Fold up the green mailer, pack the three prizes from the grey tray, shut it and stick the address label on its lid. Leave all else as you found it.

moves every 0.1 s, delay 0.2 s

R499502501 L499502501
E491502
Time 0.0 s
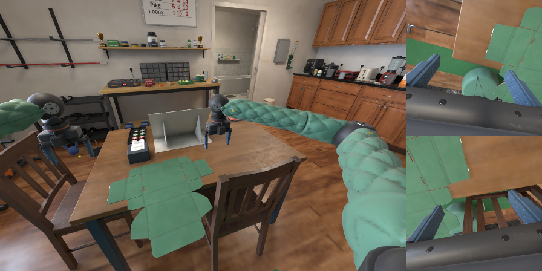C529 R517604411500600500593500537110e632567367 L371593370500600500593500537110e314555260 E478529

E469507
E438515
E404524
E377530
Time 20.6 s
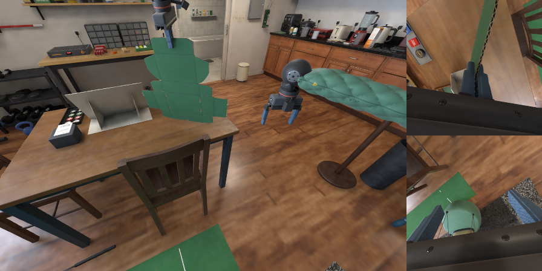C541 R580601385500600500600500500110e671560299 L464536440506597522475523406002e376487329 E500540

R499500500 L529502531501519500500e563526540
L526501531502518499500e564528538
L522502530502518499500e567532537
L519502530503518498500e571534535
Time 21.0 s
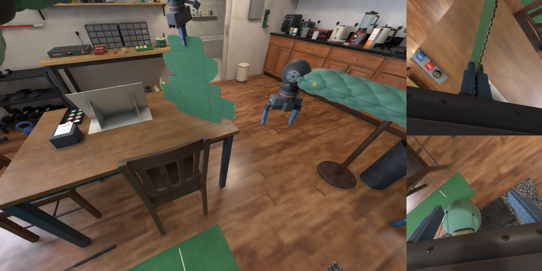C541 R580601385500600500600500500110e671560299 L479536454512598519447522418002e391492339 E500540

L518505531503518497500e580538535
L517508533503518497500
L511518530505516495500
L505528523506514493500
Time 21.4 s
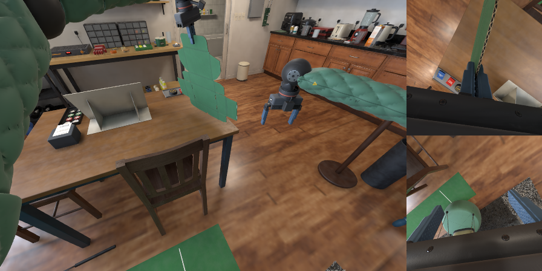C542 R579601384500600500600500500110e670560297 L488537468520597516428525436002e405500346 E500540

L491532502506509493500e520536517
L483530480505505493500e488524507
L475524469505504492500e473522501
L472524466504503492500e473528501
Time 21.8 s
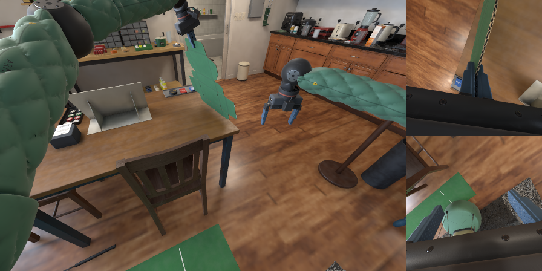C542 R578601383500600500600500500110e669560297 L486546479531593519421537450002e406510350 E500540

L468524470504502492500e475531501
L465525478504500491500e477533500
L464528483505500490500e476535499
L466530483505500491500e475537497
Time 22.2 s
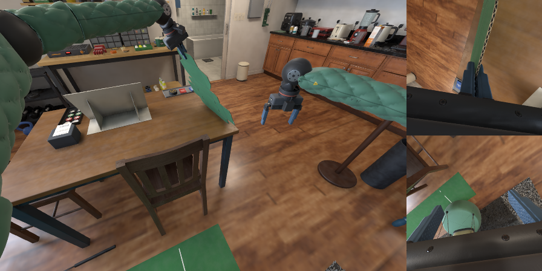C541 R579600383500600500600500500110e671560298 L475556468542587525425549457002e378514343 E500540

L467530483505500491500e474536494
L467531482505500490500e474537492
L468532481505500490500e476538491
L468533480506500490500e477539489
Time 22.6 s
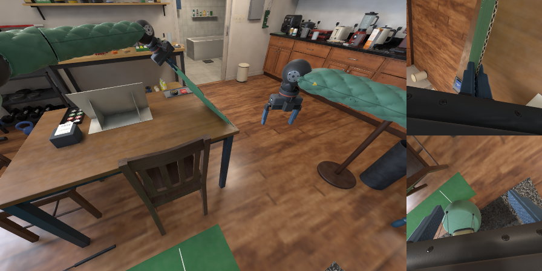C541 R580600385500600500600500500110e672560300 L463565463552580531431561460002e359526336 E500540

L469533480506500490500e481542491
L471534481506500489500e484543491
L473537483506500489500e489544494
L474539485506500490500e491546494
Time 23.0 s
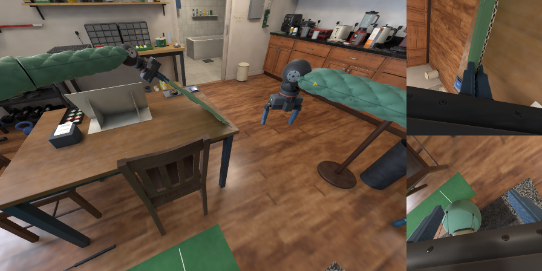C541 R580601385500600500600500500110e672560299 L450579455563568537441573466002e340540323 E500540

L477540487506501490500e495547495
L479542488506501490500e496549493
L483538490505500491500e500545496
L487531492504500492500e502539497
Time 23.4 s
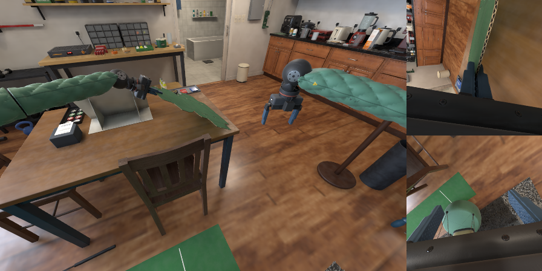C541 R581600386500600500600500500110e673560300 L439597449573553543454585474002e331557314 E500540

L492517495e507525505
L496507497501500498500
hold
L499500498
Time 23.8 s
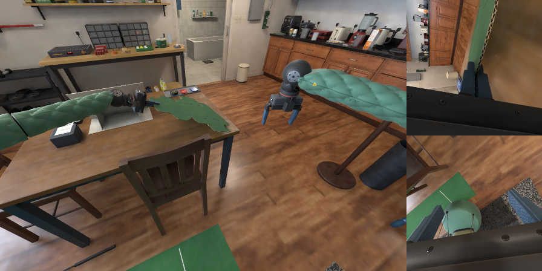C541 R581601386500600500600500500110e673560300 L433610446578542546463591479002e328571308 E500540

hold
hold
hold
hold
hold
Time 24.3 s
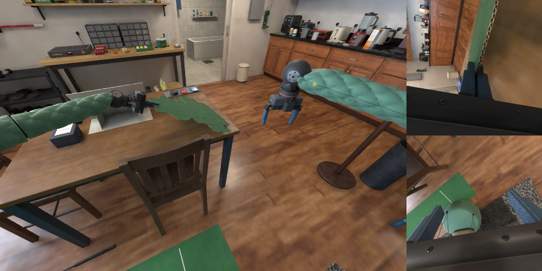C541 R581601386500600500600500500110e673560300 L433610445578542546464591479002e327572307 E500540

L500497499500500500512
L500498500500500500526
L495512497499500502500
L489530493497500504519e509508510
L487540492497500504500e509509510
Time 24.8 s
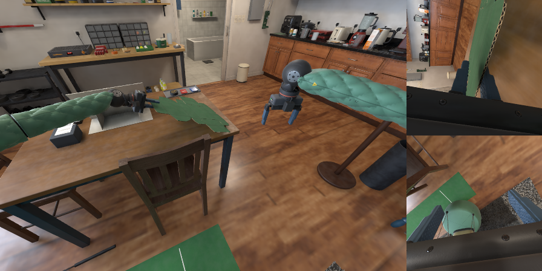C541 R581601386500600500600500500110e673560300 L433610446578542546463591479028e327571308 E500540

L487544492497500505508
L489545493497500506500
L492543494497500506508e514511516
L494543495496500506500e516509519
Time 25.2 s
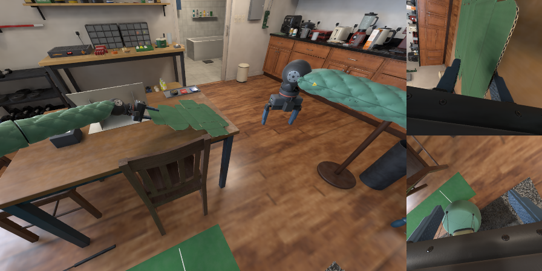C541 R581601386500600500600500500110e673560300 L428626443575550544457587475046e327573306 E500540

L494537497496500506508e516508519
L495531497496500506500e516504520
L496524497496500507511
L496514497496500508500
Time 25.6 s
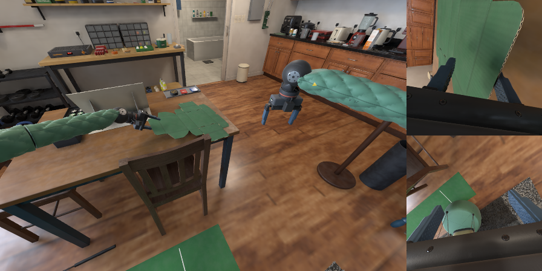C541 R581601386500600500600500500110e673560300 L426643441570559540449581470062e329576308 E500540

L495509496495500509512
L495505496493500512500
L496503497492500514512
L497501498492500514500e525476532
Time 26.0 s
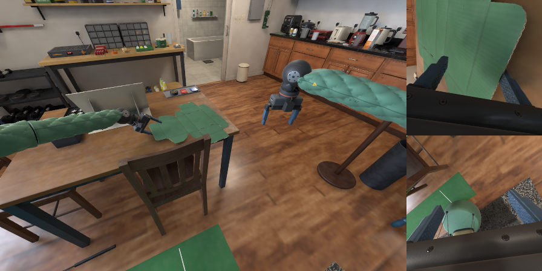C541 R581601386500600500600500500110e673560300 L424649440564568537442574466085e330572311 E500540

L499502499492500515513
L501501501491500515500
L503501501491500515500
L501500500494500510500
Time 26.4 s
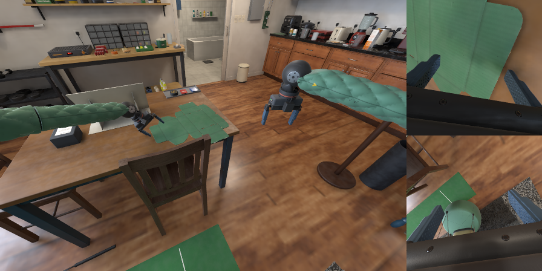C541 R581601386500600500600500500110e673561300 L423650440548583528428556458110e335561319 E500540

hold
hold
hold
hold
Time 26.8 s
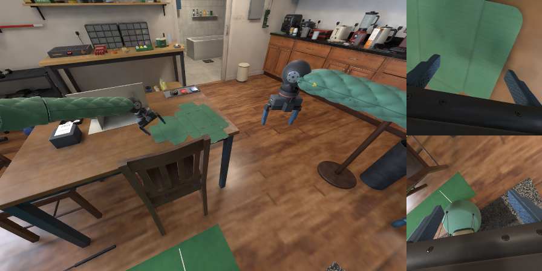C541 R580602385500600500600500500110e672560299 L424651439536591520421541454110e340555323 E500540

L499500499
R492501495500504500490 L499490500
R480503489500512500500 L500472500e513490512
R470503484500517500484 L503459499500499501500
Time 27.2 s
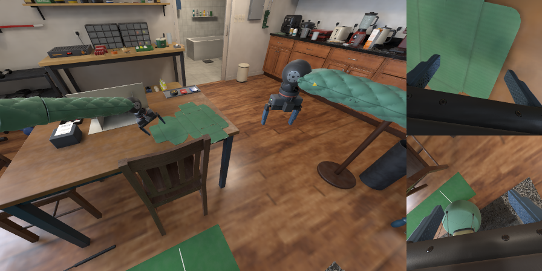C541 R580601385500600500600500500110e672560299 L424650440536591521421541454110e340555324 E500540

R467502481500519500500 L509457496
R466501480500519500490 L516463492498496500500
R466502480500519500500 L522472489495490500500e521484519
R466502481500519500490 L529481487493487501500e527483524
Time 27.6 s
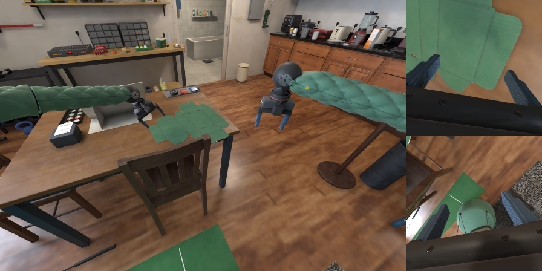C541 R568601378500600500597500475081e670561304 L427633439535591521422541453110e339547322 E500540

R466502481500519500500 L536484486493486501500e531484527
R467503481500518500490 L537489485493486501500e532487527
R466503481499519500500 L540488484493485501500e534485527
R467502481500519501490 L539487483493485501500e536484527
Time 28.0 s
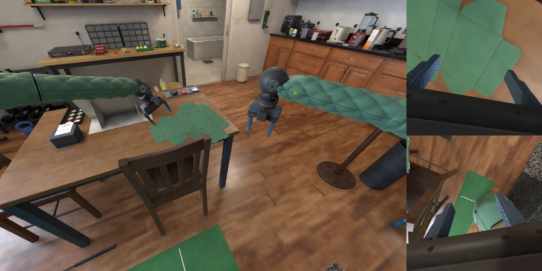C541 R557602372501600501588500452070e665562311 L438626435531593519431536437110e344538326 E500540

R466502480500519500500 L539487483493485501500
R466502479500519500490 L539486482493486501500
R465502480500519500500e482505519 L538486482493486501500e539489526
R466502480500519500490e482504518 L538487482493486500500e541489526
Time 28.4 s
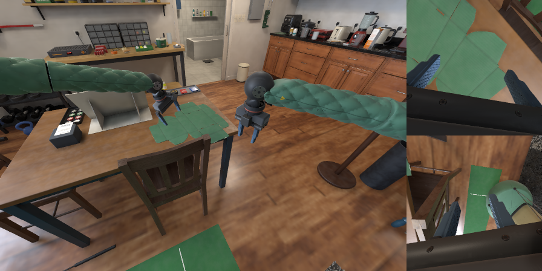C541 R541604363500600500568500427041e657564319 L457619427525596515448526418110e352529331 E500540

R466501480500519500500 L539486483494485500500e543490526
R467502480500519500490 L538487483493486501500e543492525
R467502481500519500500 L539487483493486501500e545493525
R466502481500519500490 L540487483493486501500e547492524
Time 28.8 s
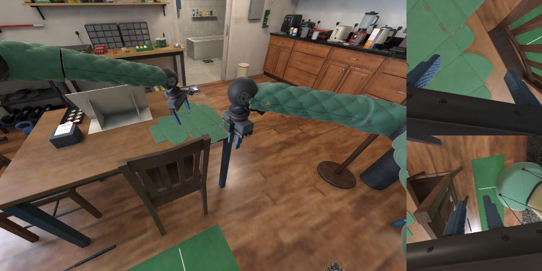C541 R527604355501600500545500411021e648564328 L474614420521597510467517407110e363521337 E500540

R466502481500519501500 L539488483493486501500
R466502480500519501490 L539486483493485501500
R466502480500519500500 L540486483493485501500e547498521
R472502484500515500500 L531489486495489500500e541499518
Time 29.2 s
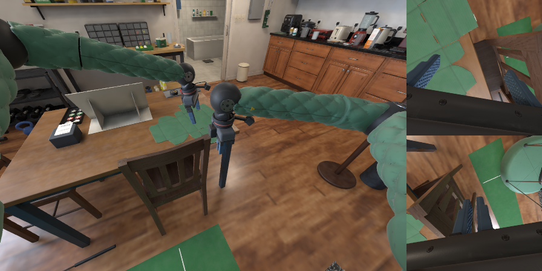C541 R513605347500600500518500402000e636565338 L492608413518598504488506401110e376514342 E500540

R485501491500508500500 L514495492498495500500
hold
hold
hold
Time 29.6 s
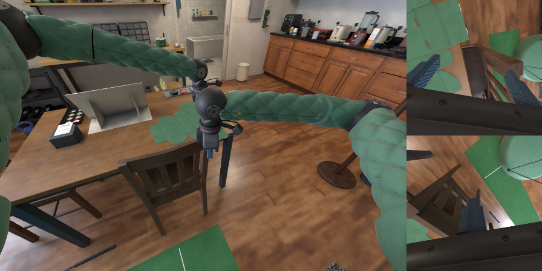C541 R504606342500600500500500400000e625566344 L502605408517599501501500400110e385509344 E500540

hold
hold
R498501499 L499501500
hold
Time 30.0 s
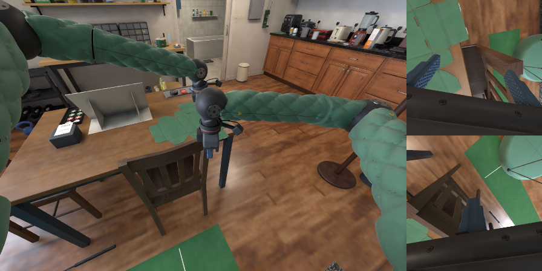C541 R505606342500600500500500400000e625566344 L502605408517598501501501400110e385509345 E500540

L499501500
hold
hold
hold
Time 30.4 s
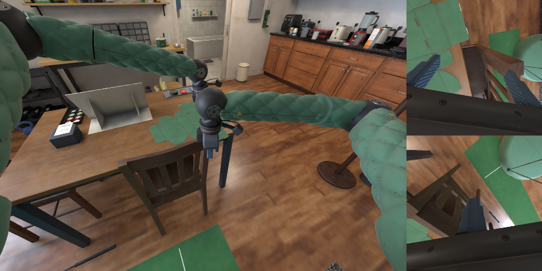C541 R504606342500600500500500400000e625566344 L502605409517598501501500400110e385510345 E500540

B500498501
B501494504
B501488508
B502483511
R500501500 B502479515
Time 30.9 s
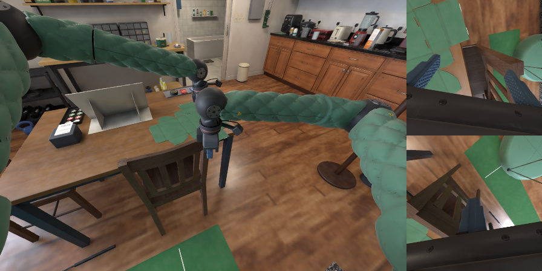C541 R505606342500600500500500400000e626566344 L502605409517598501501501400110e386510345 E500540

B503475517
B504470520
B506466523
B507462525
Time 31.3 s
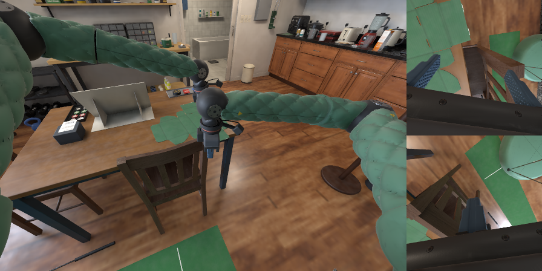C541 R505606343500600500500500400000e627567345 L503605410517599501501500400110e387510346 E500540

B507458528
B507455531
B507452533
B508449534
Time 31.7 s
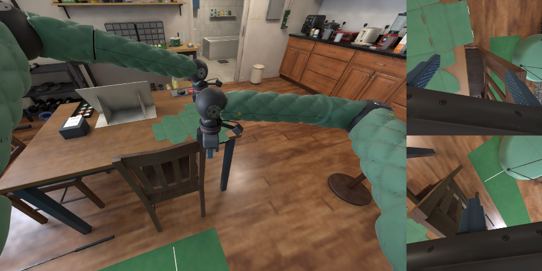C541 R504606342500600500500500400000e626566344 L502605409517598501501501400110e386510345 E500540

B509445537
B510443538
B511442538
B512440540
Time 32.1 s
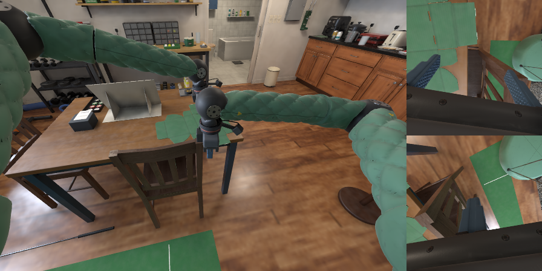C541 R505606342500600500500500400000e626566344 L502605409517598501501501400110e386510346 E500540

B512439541
B512438541
B512436542
B511436543
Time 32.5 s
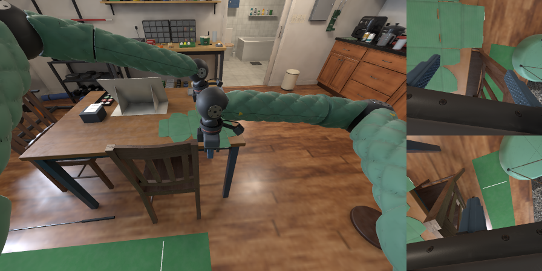C542 R506606341500600500500500400000e628566342 L503605408518598500501500400110e388509344 E500540

B510437542
B510436543
B510436543
B511436543
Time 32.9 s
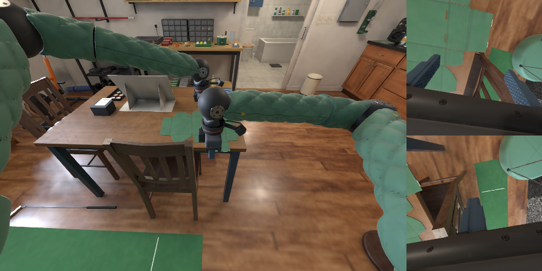C542 R507606340500600500500500400000e631565343 L504605407517598501501501400110e390508342 E500540

B511439541
B510441539
B510443538
B510444537
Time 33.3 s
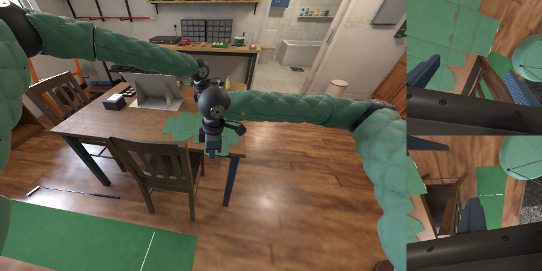C541 R506606340500600500500500400000e629566342 L504604407517599501501501400110e388508344 E500540

B510447535
B509451534
B507453533
B505456530
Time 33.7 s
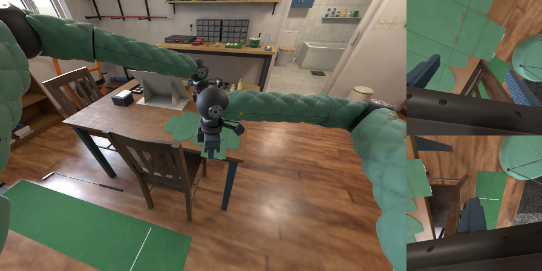C542 R506606340500600500500500400000e629566341 L504605407518598500501500400110e388508343 E500540

B504461527
B504465524
B504468522
B504473519
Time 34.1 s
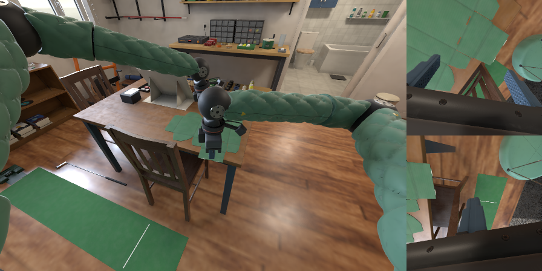C541 R505605341499600501500501400000e626565344 L503603407517599501500501400110e386507345 E500540

B504477516
B503481513
B502486509
B501491506
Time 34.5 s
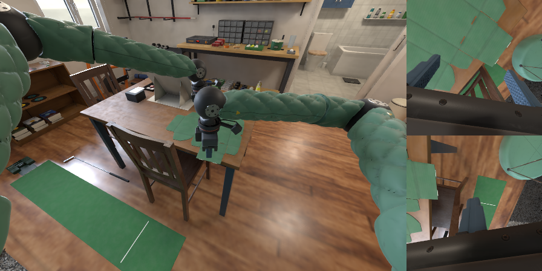C541 R504606342500600499500499400000e625565344 L502605409518598500501500400110e385509345 E500540

B500496502
B500497502
B501495504
B502491507
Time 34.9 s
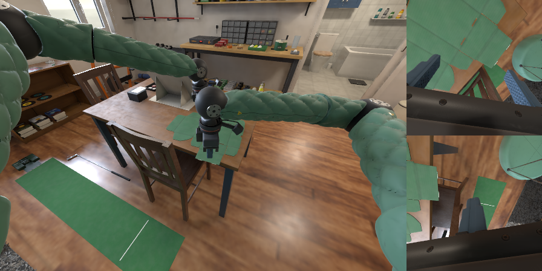C541 R504606342500600500500500400000e624565345 L502604409517599501501501400110e384509345 E500540

B502486509
B503480513
B504476516
B505472519
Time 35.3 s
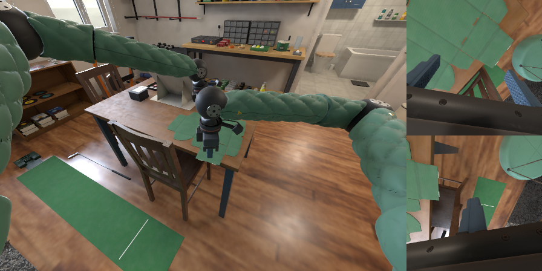C541 R505606342500600500500500400000e627565344 L503605409518598500501500400110e387509345 E500540

B505467521
B506463524
B507460526
B507458527
